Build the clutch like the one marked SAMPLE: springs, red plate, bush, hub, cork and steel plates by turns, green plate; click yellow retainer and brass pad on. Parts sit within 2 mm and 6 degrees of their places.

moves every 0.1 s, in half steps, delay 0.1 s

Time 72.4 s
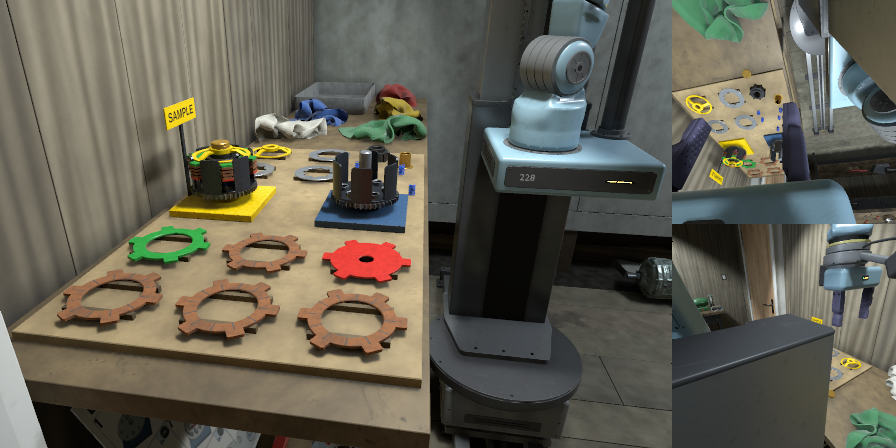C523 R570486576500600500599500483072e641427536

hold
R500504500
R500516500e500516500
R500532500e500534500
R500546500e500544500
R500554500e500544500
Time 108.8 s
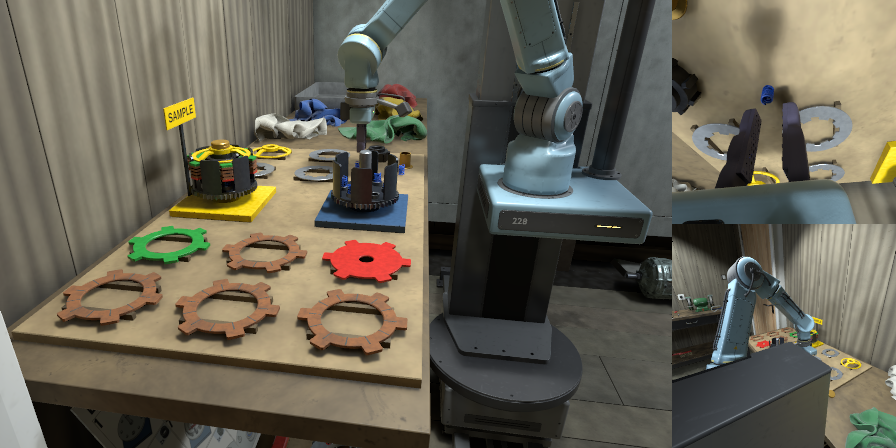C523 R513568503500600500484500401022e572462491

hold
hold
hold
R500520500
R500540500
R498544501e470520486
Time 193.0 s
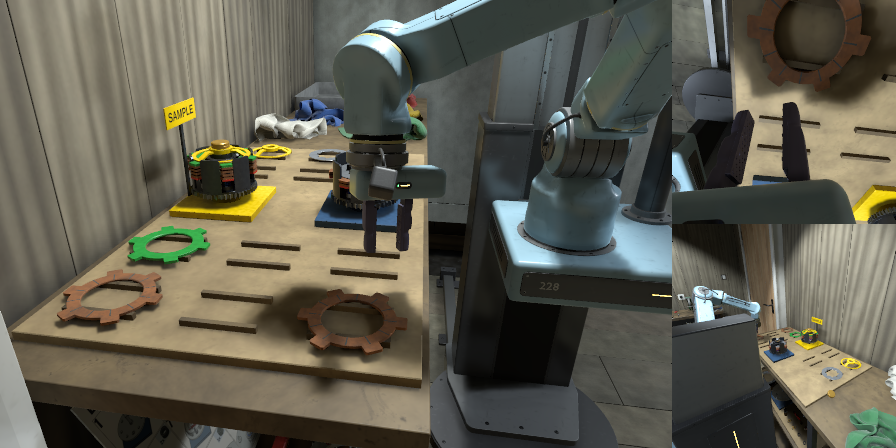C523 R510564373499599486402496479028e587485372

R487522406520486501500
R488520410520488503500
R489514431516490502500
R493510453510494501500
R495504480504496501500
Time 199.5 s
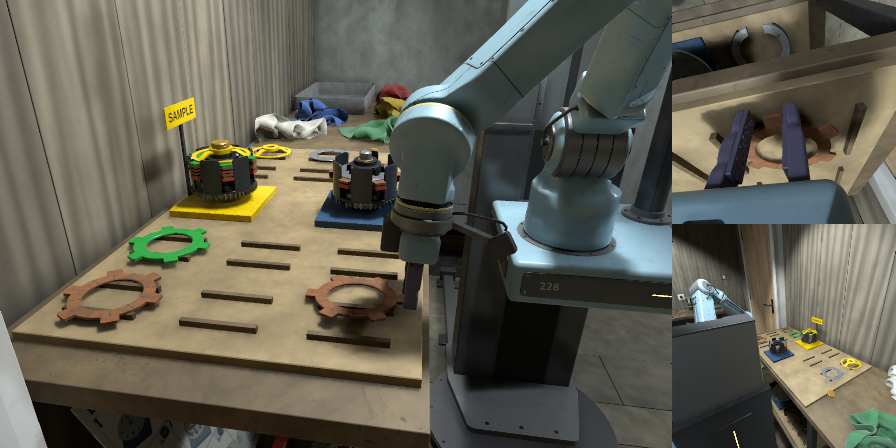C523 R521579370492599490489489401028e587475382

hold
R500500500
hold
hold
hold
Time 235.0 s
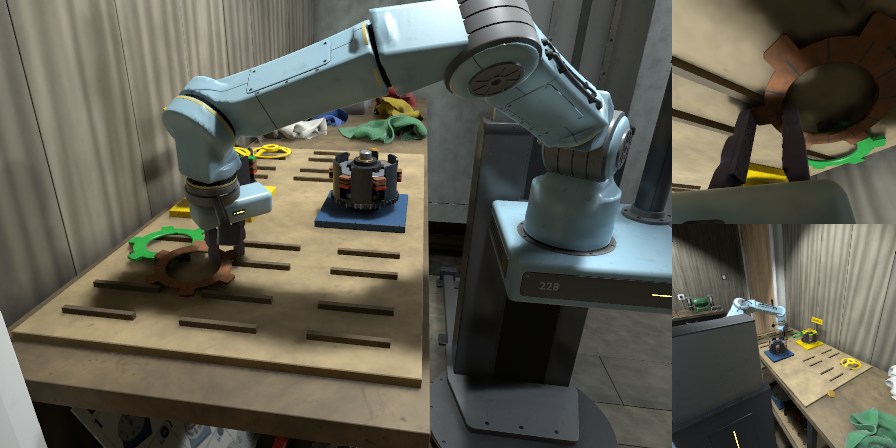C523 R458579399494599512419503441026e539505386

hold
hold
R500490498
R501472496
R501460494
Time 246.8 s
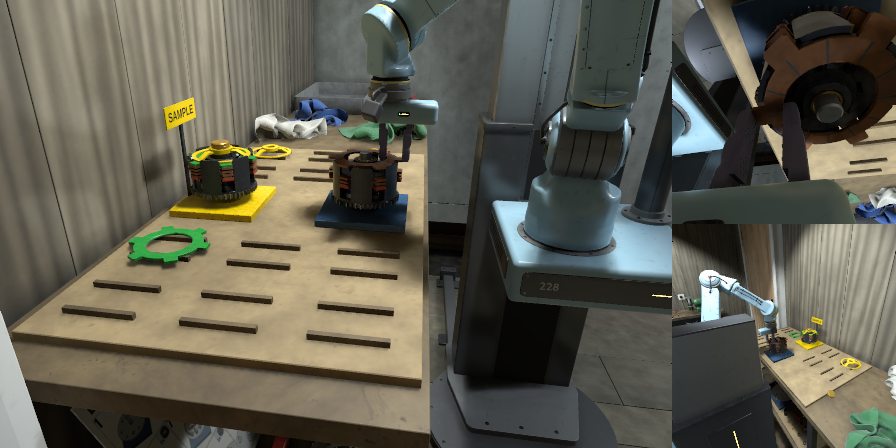C523 R521556445500600500401500516026e576466399

hold
hold
R500500500502500500510
R500500500502500500505
R500500500500500500500
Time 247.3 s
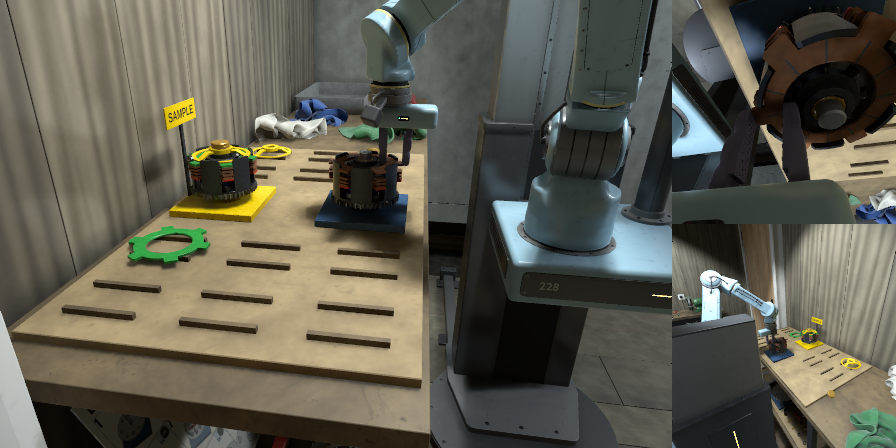C523 R521557445499600500401499516029e575466399

hold
hold
hold
R500488500
R498474500
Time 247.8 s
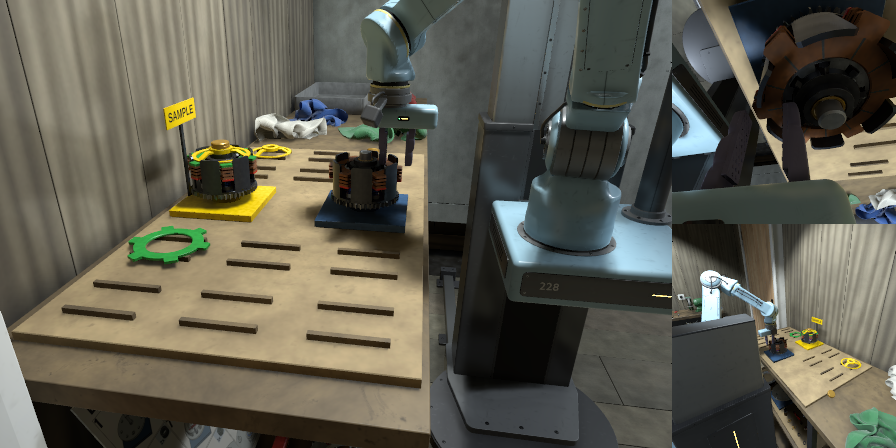C523 R521557445499600500401499516031e575466399

R493462496
R483458494
R465470485
R445490474e467522483
R422510464500502500500e443538473
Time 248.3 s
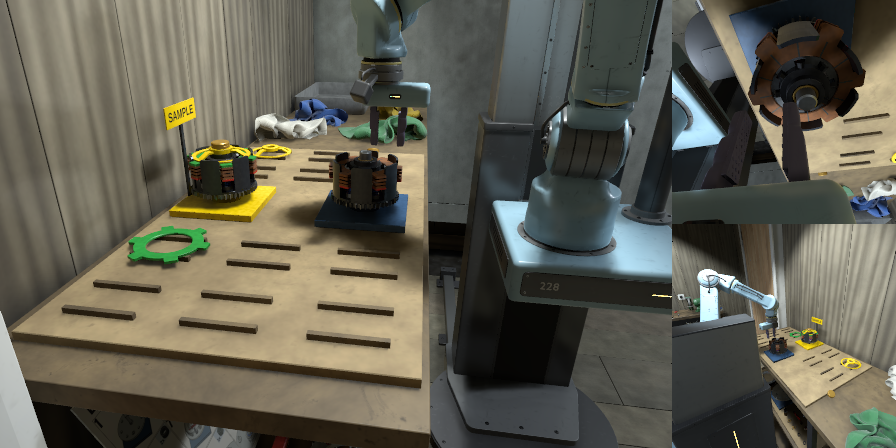C523 R515548442499600500401499516031e578465400

R407524458500502500506e428548474
R400532456e423554476
R402532457e427558479
R402530457
R400532454
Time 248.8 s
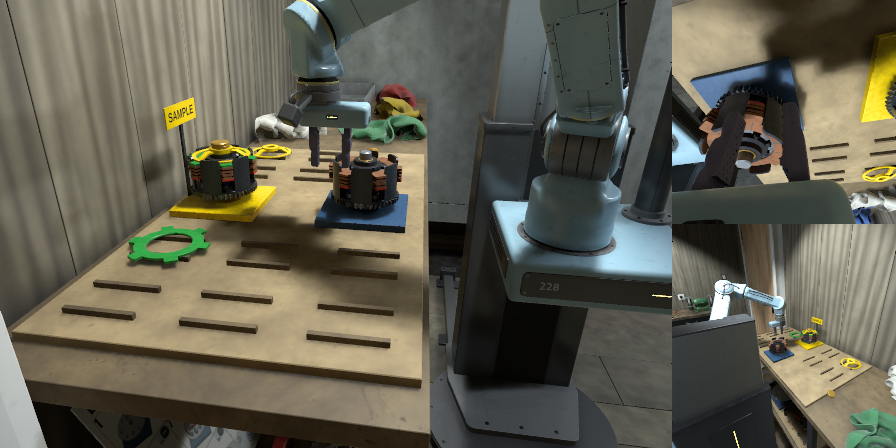C523 R490555431500600500401500517037e560478393

R400532454
R400532454
R400532454
R400530454
R402530457
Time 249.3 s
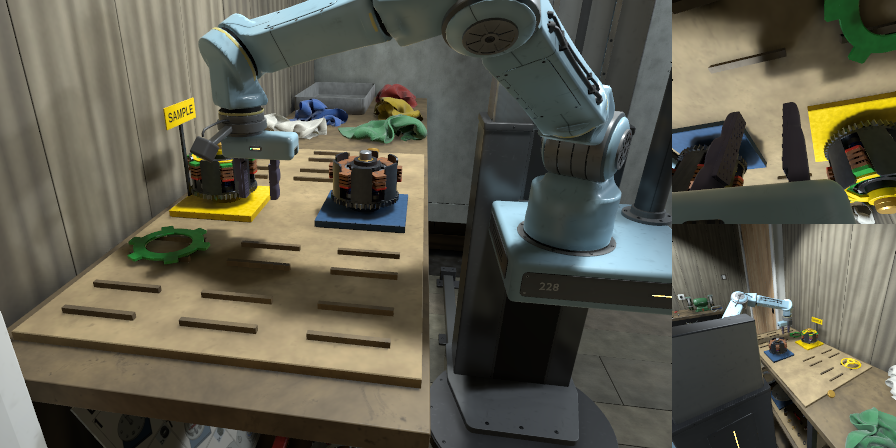C523 R463563419500600500401500517037e541495392

R407530460
R430522468
R452514478
R476506490
R490502498
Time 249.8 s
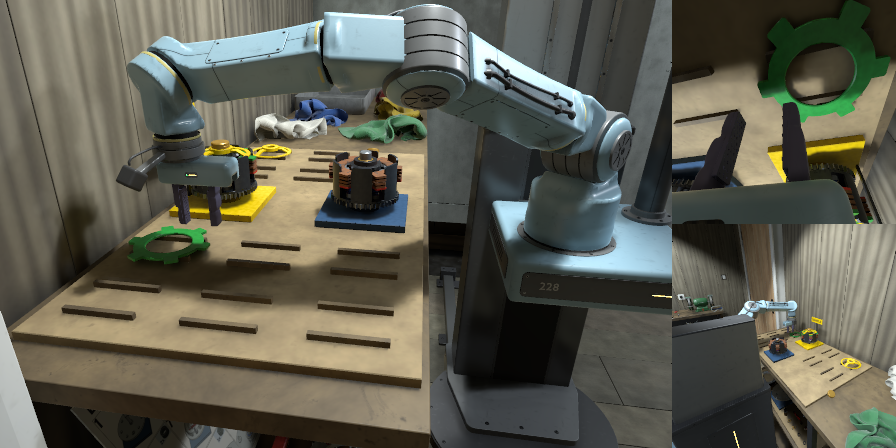C523 R445569410500600500401500517037e526511399

R498500500500502500500
hold
R500500500
R500502500
R500520500500498500500
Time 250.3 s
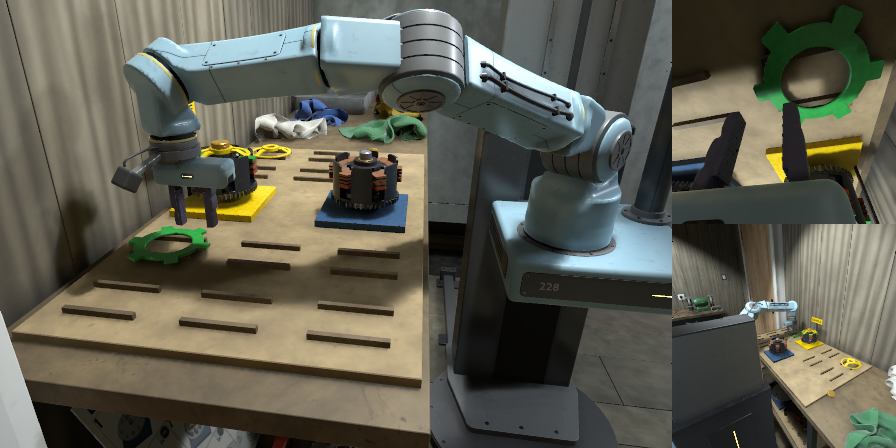C523 R444570410500600500402500518037e525512400

R500538500
R499542498500498500500
R500536498e499520489
R502522500e501514490
R502508500
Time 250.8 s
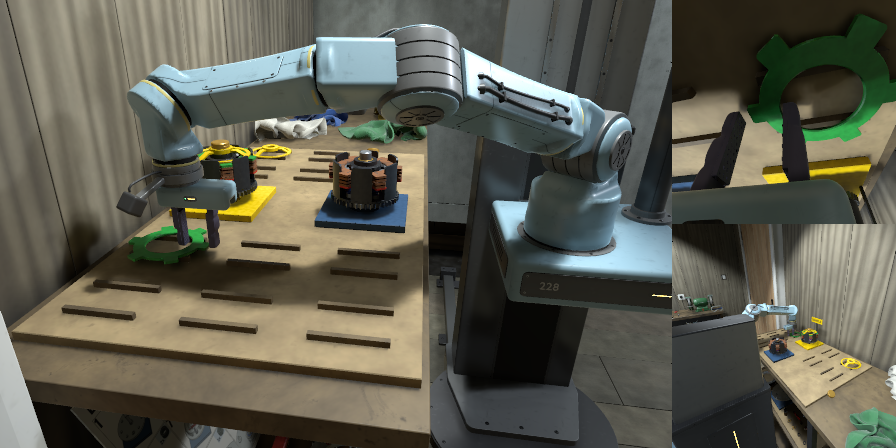C523 R444579410500600500401500517037e524516398

hold
R500500500
R500500500500500500463
hold
hold
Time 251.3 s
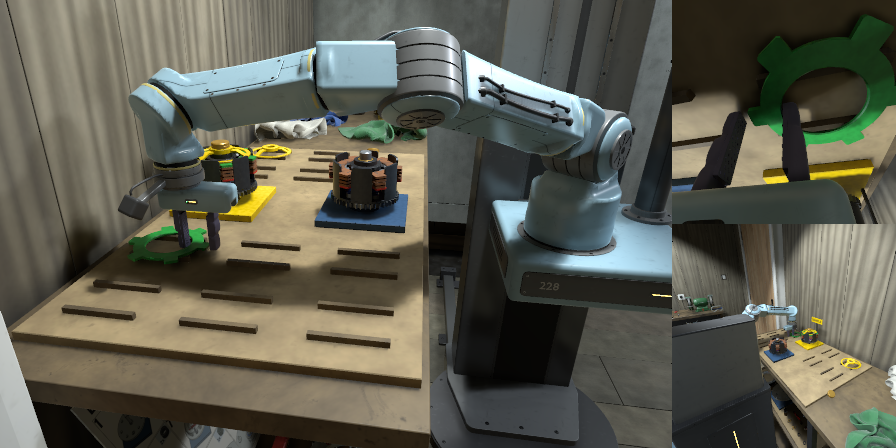C523 R444579410500600500401500517032e524517397

hold
hold
hold
hold
hold
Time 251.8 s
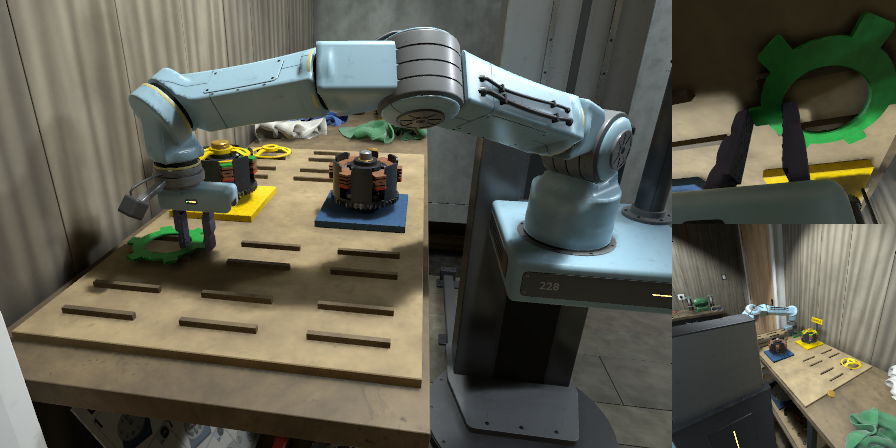C523 R444579410500600500401500517029e524517397

R500488500500498500500
R504474501500494500500
R511462507500490502500
R522458512500486502500
R540460522500482500500
R556464533500478500500
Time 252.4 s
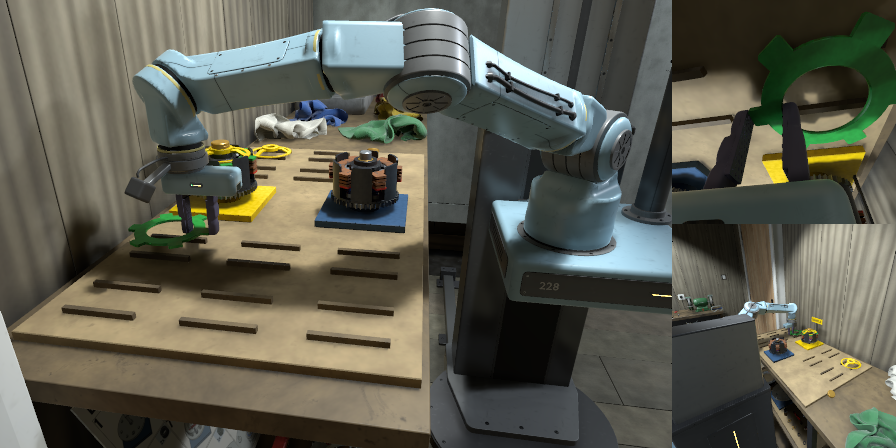C523 R447572411500600500400500510029e526511398

R572466543500474500500
R583466548500470500500
R590462552502468499500
R592462554502466499500e565422512
R593462555500466500500e565422521
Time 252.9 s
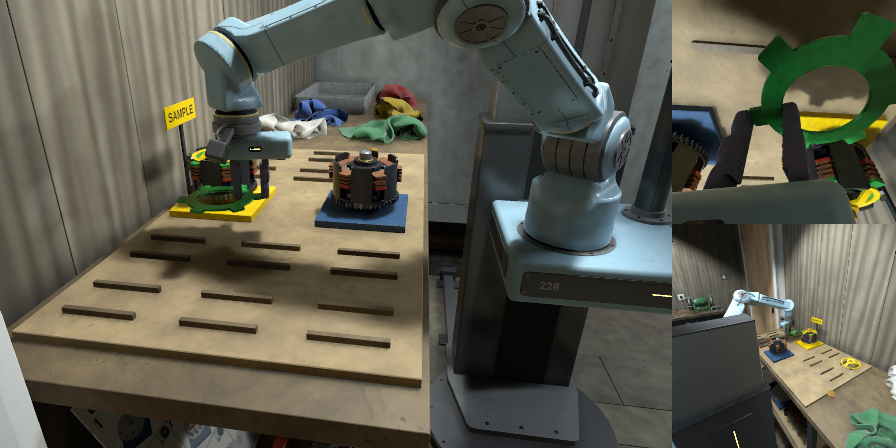C523 R466563423500600500401500484029e540491397

R593462555500466500500
R592460554502468500500
R592462554500468498500
R592462554500466498500
R591462556500466500500
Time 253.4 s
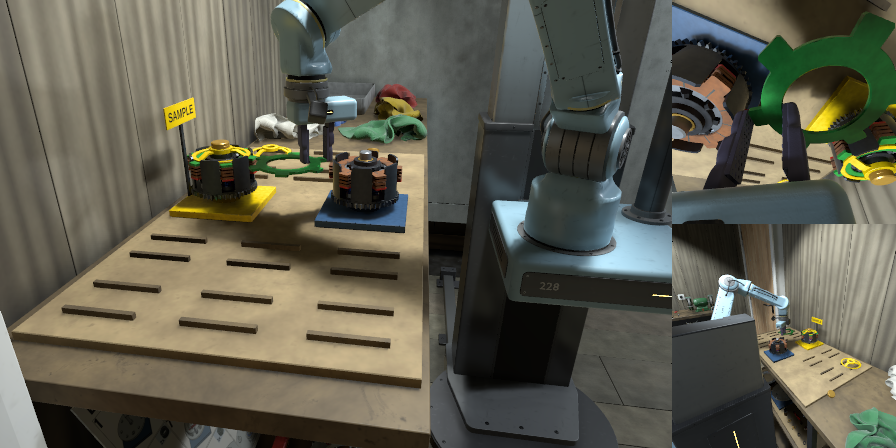C523 R491553437500600500411500455029e559470406

R584464550500470500500
R575470546500474500500
R561488536502478500500
R548506529502482500500
R532524520500484500500
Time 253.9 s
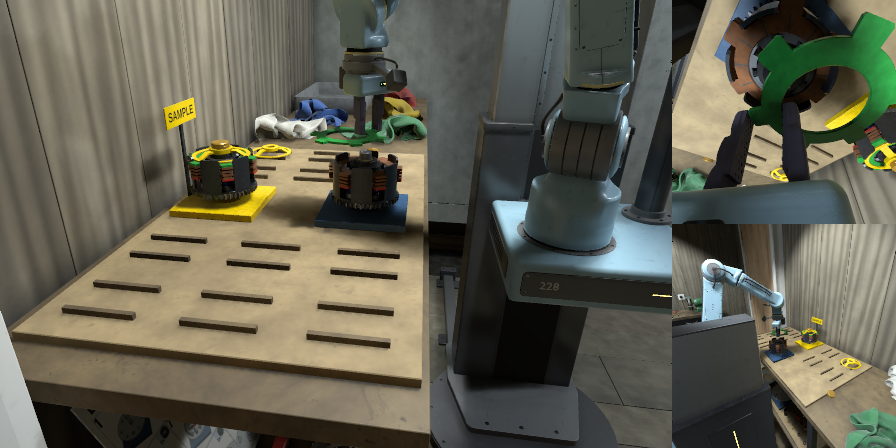C523 R512545450500600500426500432029e578455422

R521536514500486500500
R511536507500488500500
R503528503500492500500
R500516500
hold
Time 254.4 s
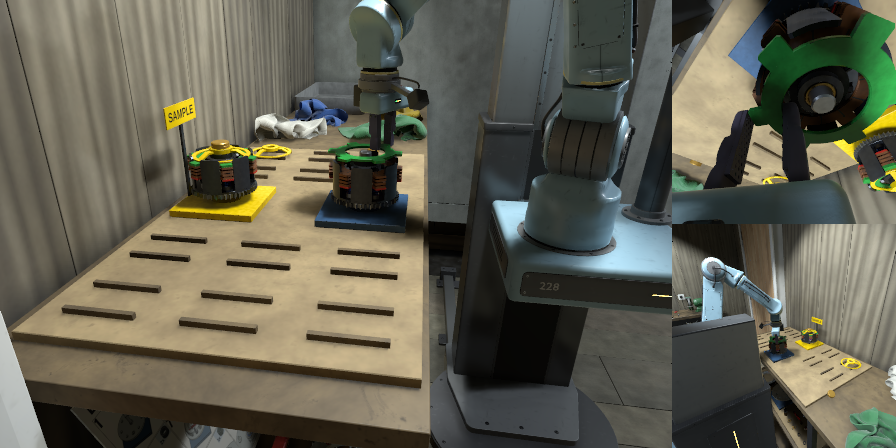C523 R517554453500600500435500424029e577455425

R500498500
hold
hold
R500502500
R502504500
R502510500
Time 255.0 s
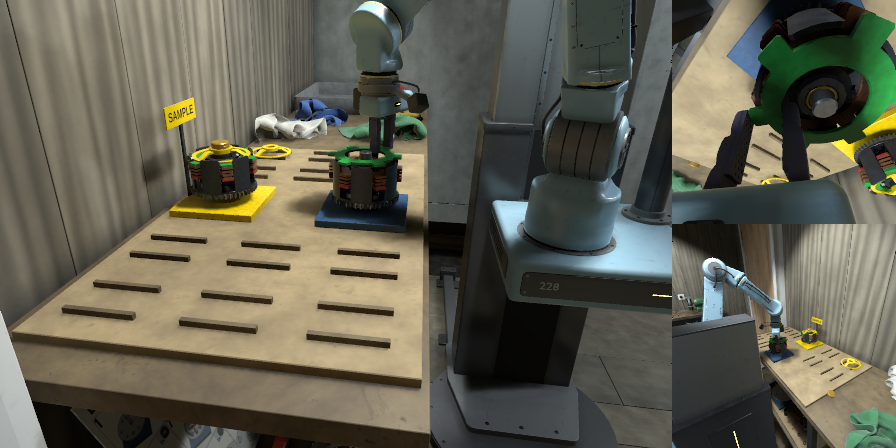C523 R517554453500600500435500424029e576455424

R500514500
R500510500
hold
hold
hold
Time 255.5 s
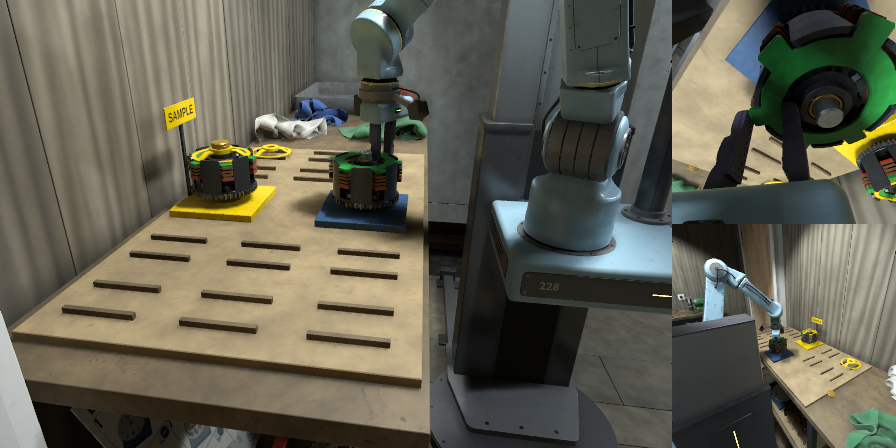C523 R517557453500600500435500424029e575456424

R500500500500498500510
R500500500500498500504
hold
hold
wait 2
R499488498
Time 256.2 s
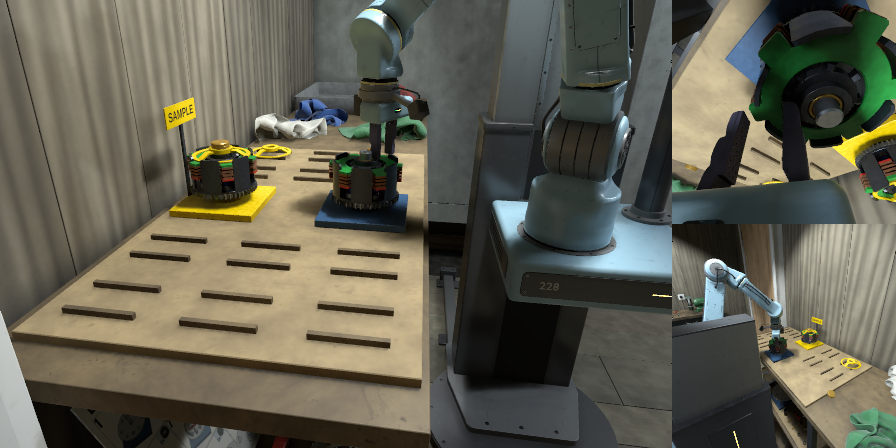C523 R517557453500600500436500423033e575456424

R498476500
R494466507500496500500
R487466519500494500500
R471480540500492500500
R456500561500488500517e442520502
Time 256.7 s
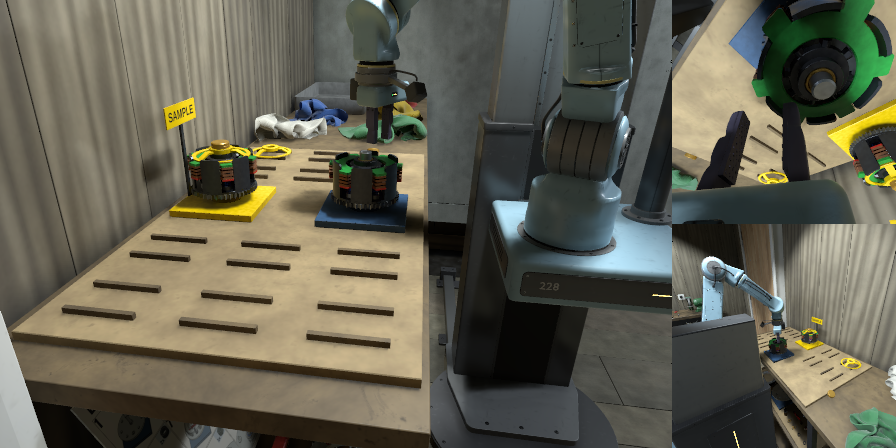C523 R515550456500600500438500421033e577454426

R444514576500486500500e416532499
R440518584500486500500e408536514
R436518589500484502500e409538533
R436518591500484502500
R435520593502484500500
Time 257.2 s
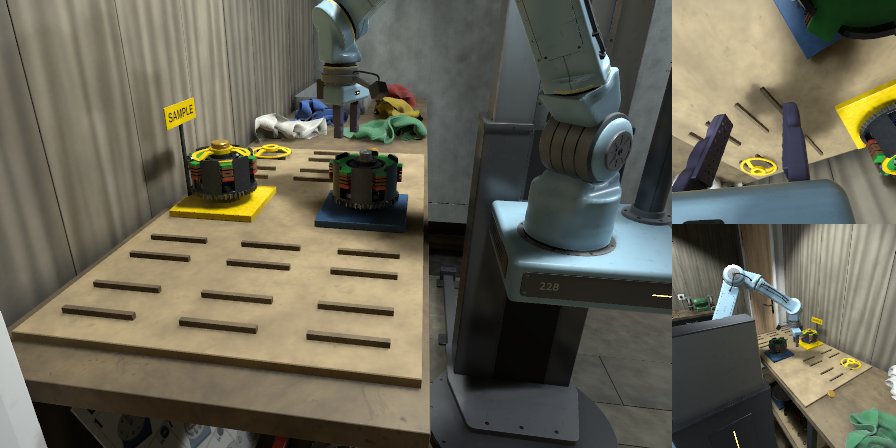C523 R500554477500600500450500414050e557462430

R434520591502484500500
R434518591500484500500
R436518591500484500500
R433520592500484502500
R433520592501484502500
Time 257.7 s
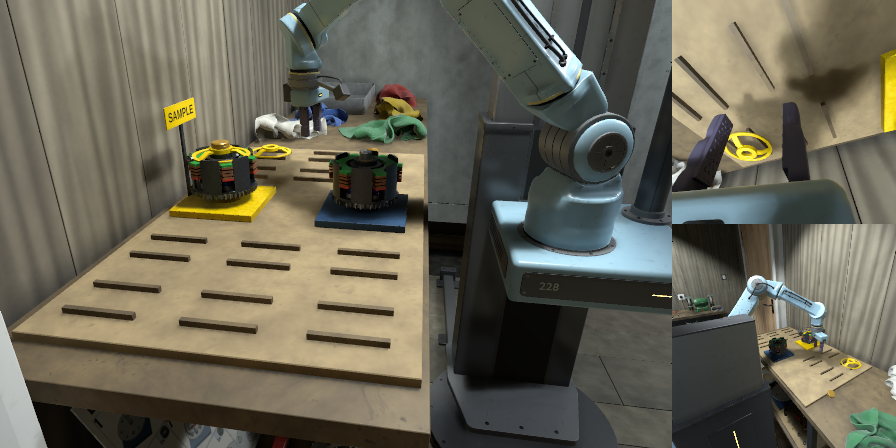C523 R482559502501600500464500407050e536475446

R433520592502486500500
R434518591502484500500
R437518585500484502500
R440516582500486502500
R450514566500490500500
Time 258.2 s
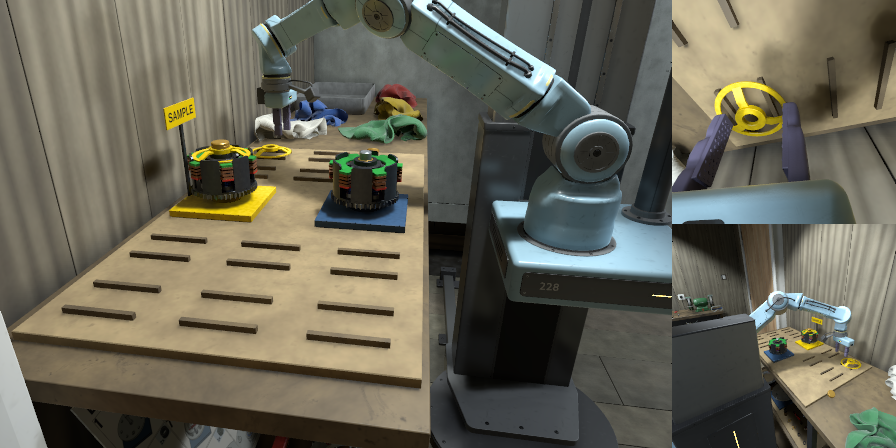C523 R465564526500600499478500403050e523493469

R463510546502492500500
R477504525
R489502510
hold
hold
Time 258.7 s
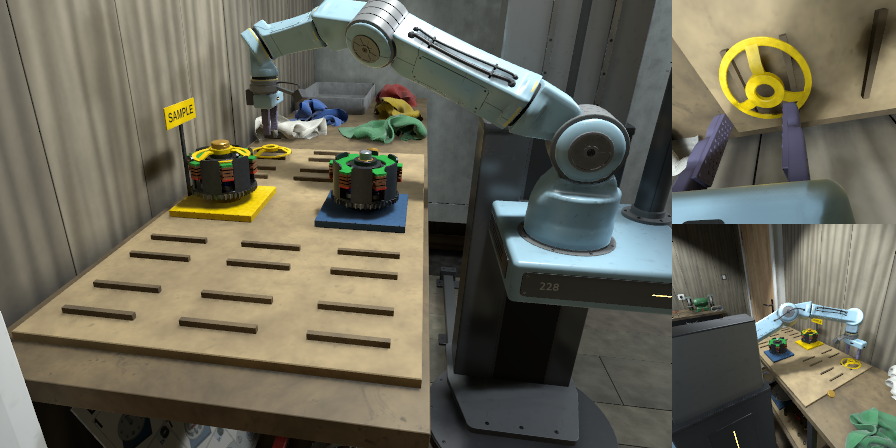C523 R458566535500600500482500402050e519507482

R499520498500498500500
R499540498
R499546498500498502500
R499534498
R500520500
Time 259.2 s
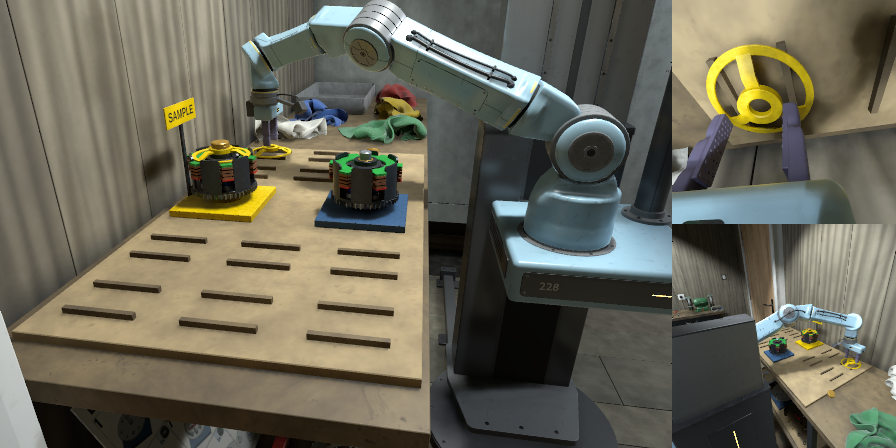C523 R458573535500600500484500401050e518508482

R500508502
hold
hold
R500500500500500498460
R500500500500500500460
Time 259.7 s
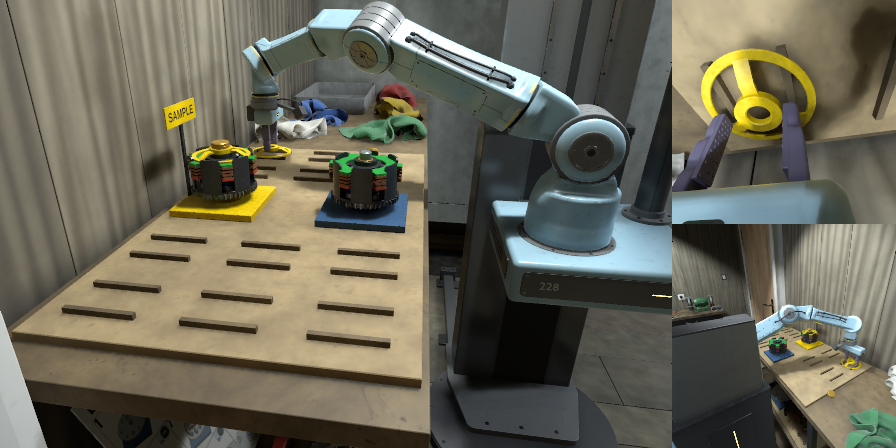C523 R458575535500600500484500401050e518509482

R500500500500500500460
R500498500500500500460
R500500500500500500490
R500498500500500500490
R500498500500500500490
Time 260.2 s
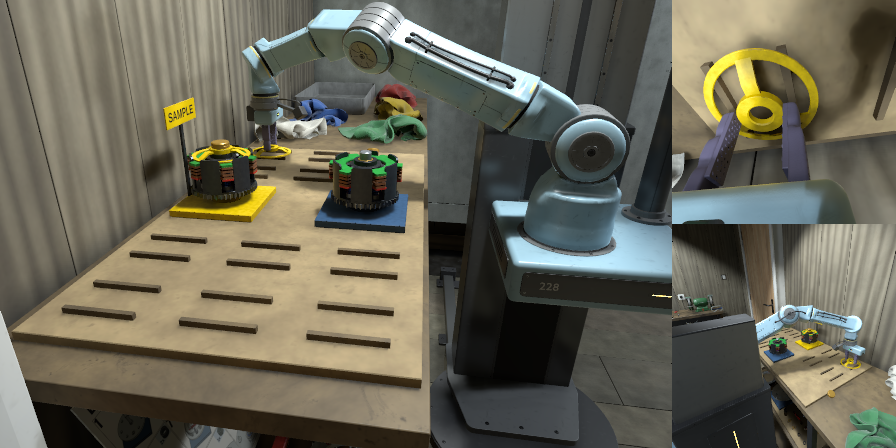C523 R458575535500600500484500401041e518509482

hold
hold
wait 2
R500484498
R503468497
R511452482
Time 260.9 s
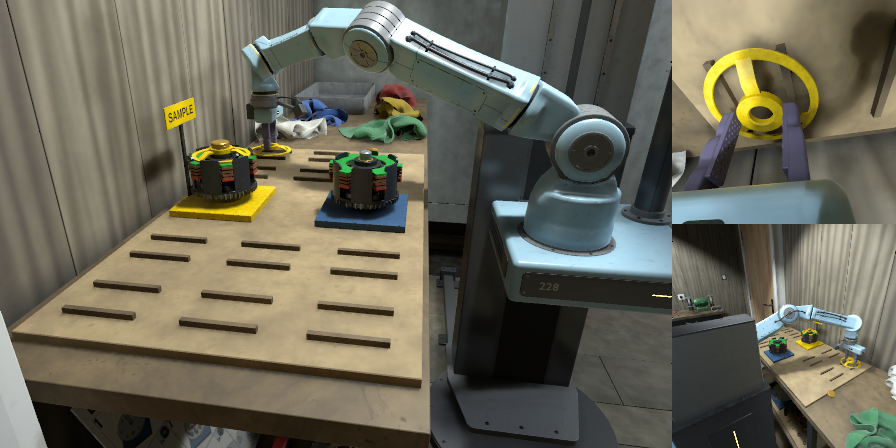C523 R458573535500600500484500401041e518509482

R521444464e513446456
R534450438
R545466419
R553474406
R556476403
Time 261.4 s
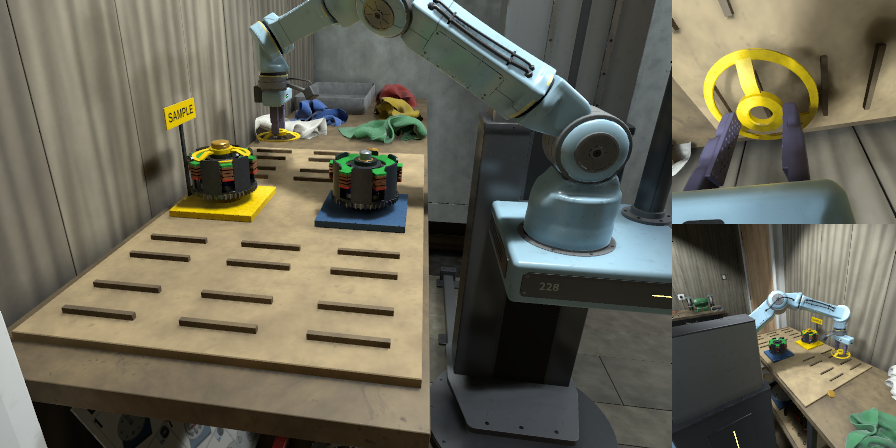C523 R466562520499600500484500401041e523493468

R556478401
R556478401
R556478403
R556478401
R556476403
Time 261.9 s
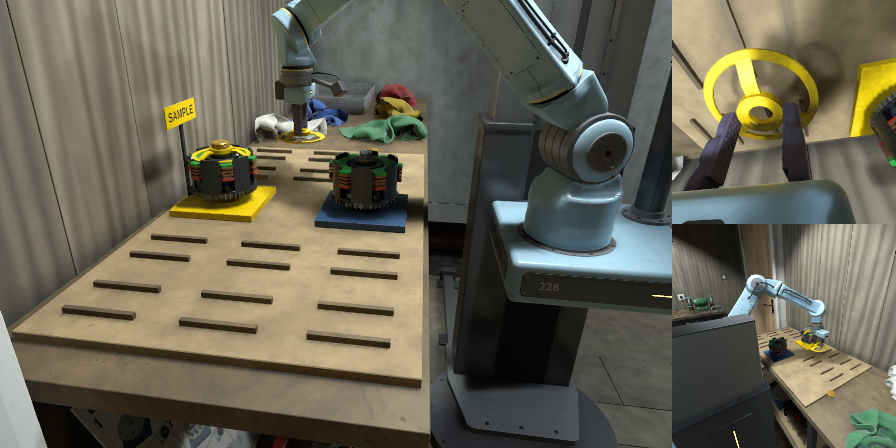C523 R481556494499600500484500401041e537474447

R556476403e569454441
R556478403
R554478400
R556476403
R554476402
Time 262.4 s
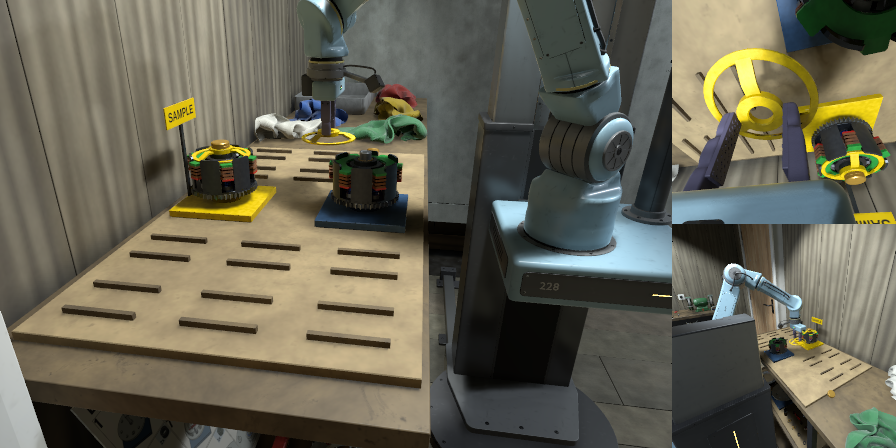C523 R496550467499600500484500401041e557461433

R554478400
R550482407
R544490424
R532504446
R516518469
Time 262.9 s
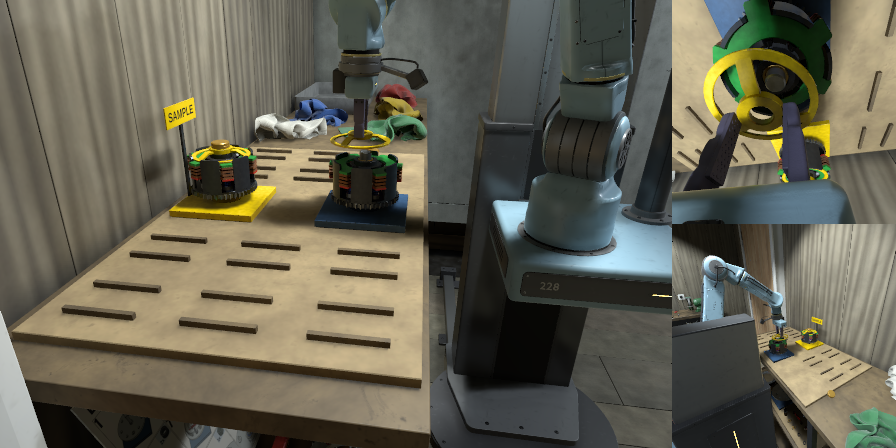C523 R510546444499600500484500401041e578453430

R505526487
R501518496
hold
hold
hold
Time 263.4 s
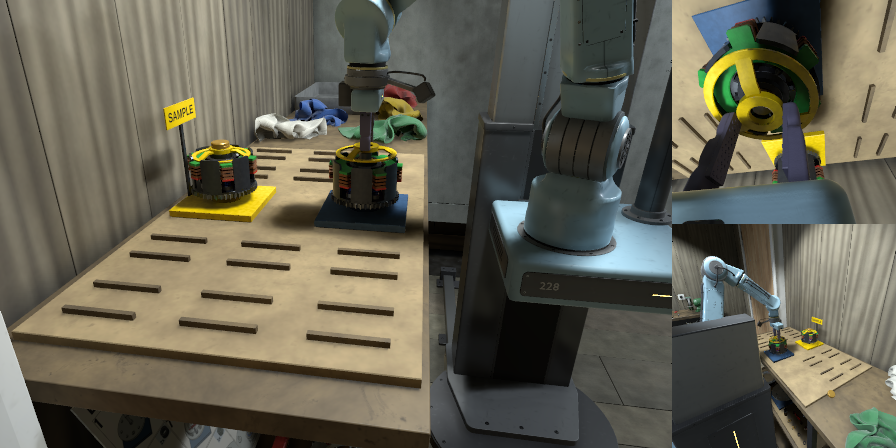C523 R511550441500600500484500401041e578453428

R498502501
R500506502
R500514502
R500518502
R500518500
R500514500
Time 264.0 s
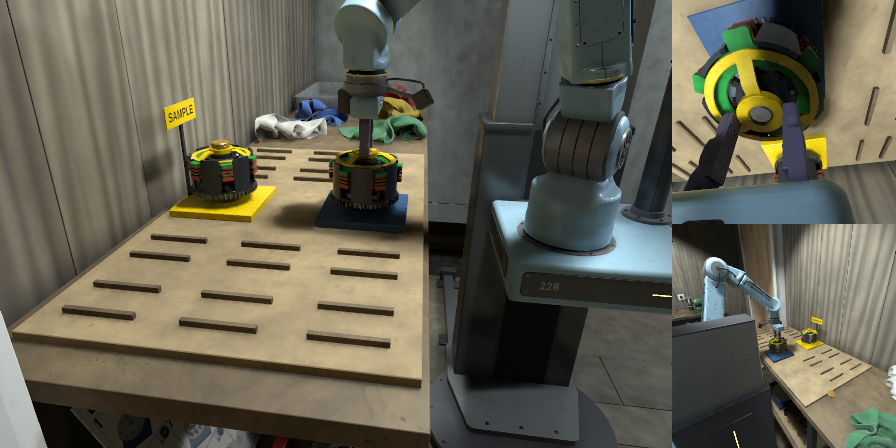C523 R511553441500600500484500401041e576454427

R500518500
R500522500
R498526500
R500524500
hold
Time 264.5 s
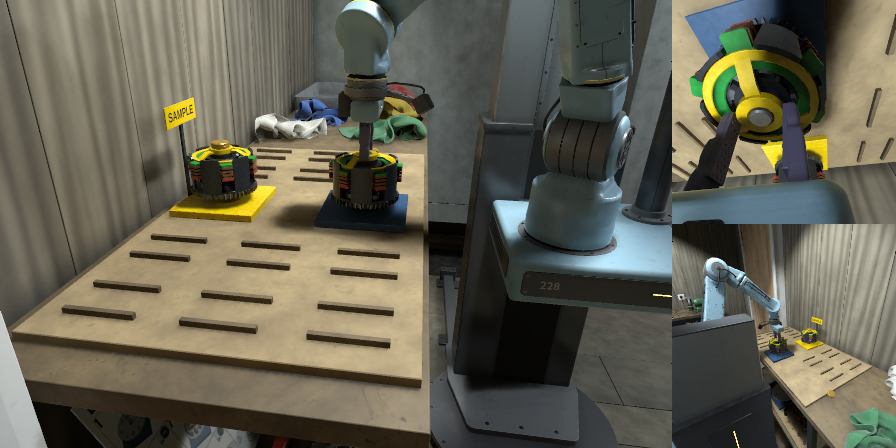C523 R511554441499600501484501401041e575455426

R500524500
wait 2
R500516500
R500508500
R500502500
R500496500
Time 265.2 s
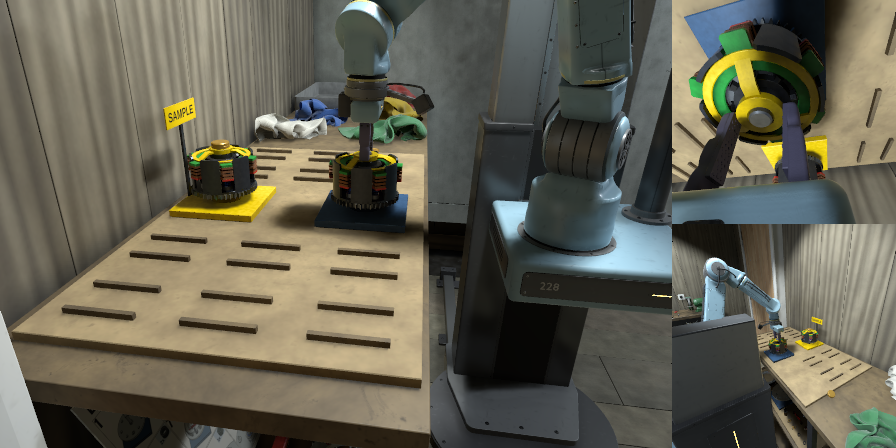C523 R511554441499600501484501401041e576455426

hold
hold
R500500500500500500500
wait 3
R500500500500500500510
R500500500500500500505
hold
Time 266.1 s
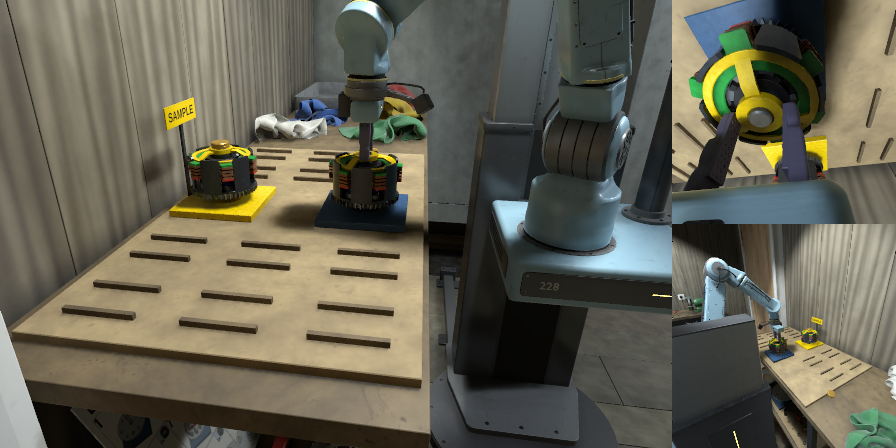C523 R511554441499600500484500401043e576455427

hold
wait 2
R500486500
R500474500499502498500
R502466507497508497500
R501468519497514497500
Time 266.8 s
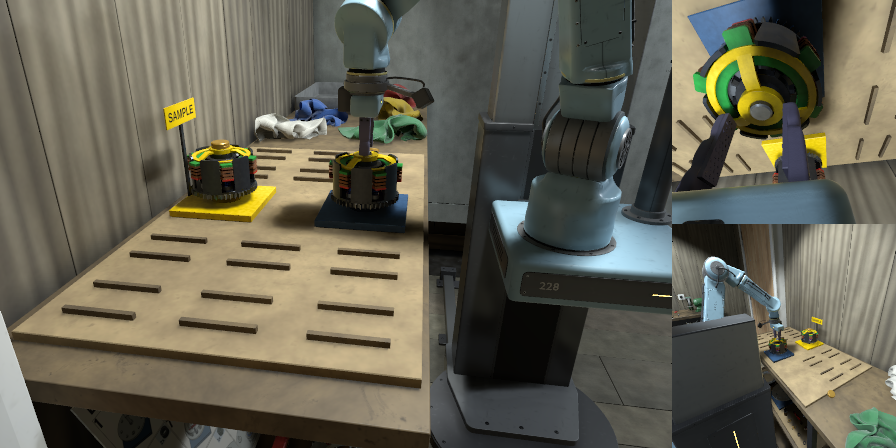C523 R511551441500600500483500401046e577454428

R504482540495520497500
R505502561493524494495
R507514578491530494500
R509520587489534493500
R510522591489534493500
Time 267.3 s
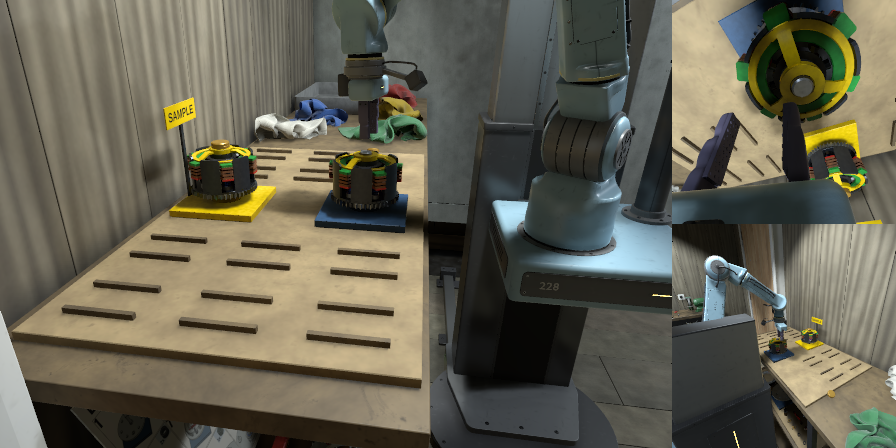C523 R512548454503600494464496407041e575454432

R507524593491536494500
R508522591491536494500
R507522593491534494500
R507522593491534494500
R508522591490534491500
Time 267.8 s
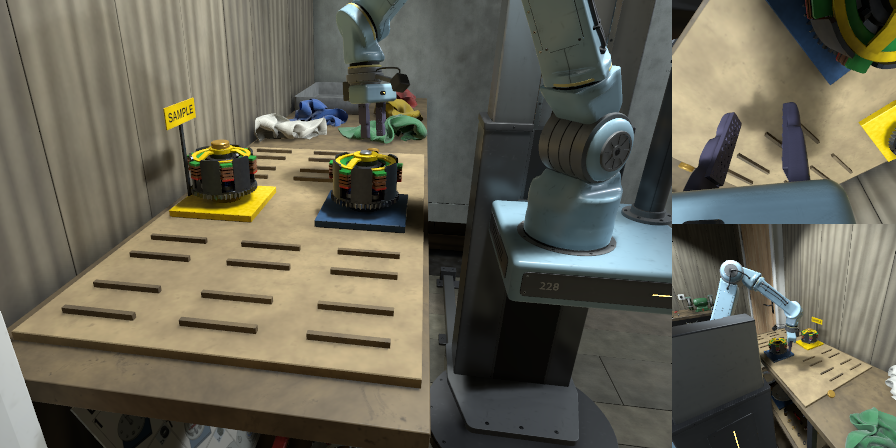C523 R515554479506598483435491425041e559459439

R508522591489534493500
R507524593491536494500
R507522593491536494500
R506522592491536494500e447548569
R507522593491534494500
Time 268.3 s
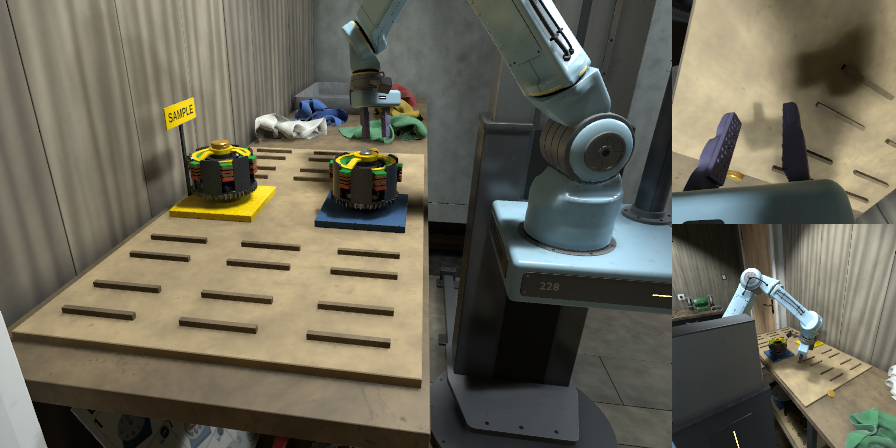C523 R517560504505596472413490451041e543469456

R507522593489534493500
R507522593489536493500
R507524593491536494500
R506522590491534494500
R507522593491534494500
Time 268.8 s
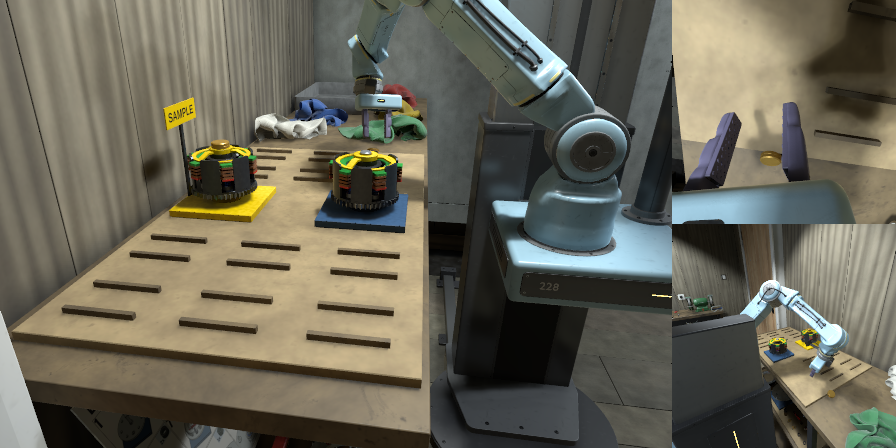C523 R519566529500593462402493483041e534482478

R506522590491534494500
R505522586491534494500
R505518571493528496500
R504512549495518497500
R500504523
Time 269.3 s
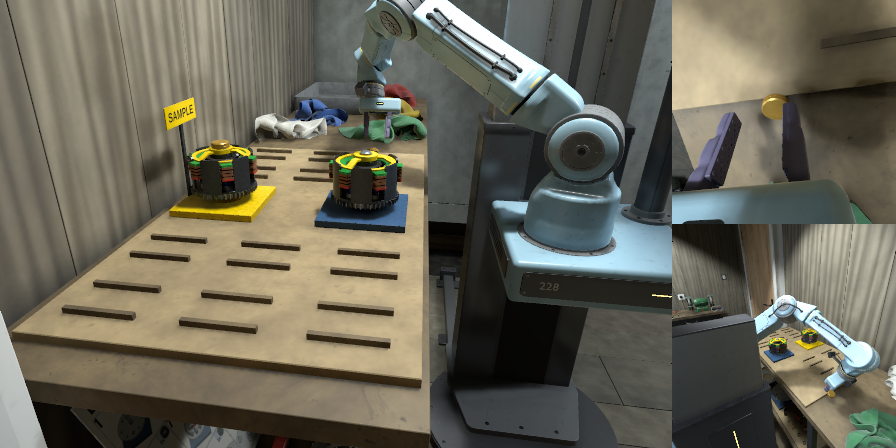C523 R520572552493589456401499513041e534497500

R499502506500504500500e495510503
hold
hold
R497518495502498499500
R493536488504498499500
